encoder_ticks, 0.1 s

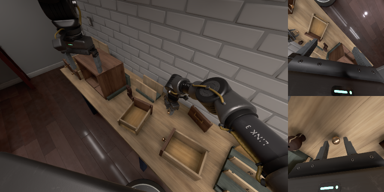R joints 82 -12 -138 38 -51 28 -146, 627 -60 896, 0 0 -100, -87 -49 0, 46. L joints 144 39 -131 109 -75 36 151, 473 336 1299, 0 0 -100, 0 100 0, 110. Torso joints 878. Base. Camera 128 16 1573, 66 14 -74, 21 -98 0
2976,1916,483,2484,1463,2366,386,46,3682,2489,561,3294,1198,2460,3763,110,878,0,0,2048

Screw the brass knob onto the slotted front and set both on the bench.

2951,1901,460,2443,1476,2381,383,46,3682,2489,561,3294,1198,2460,3764,110,878,0,0,2048
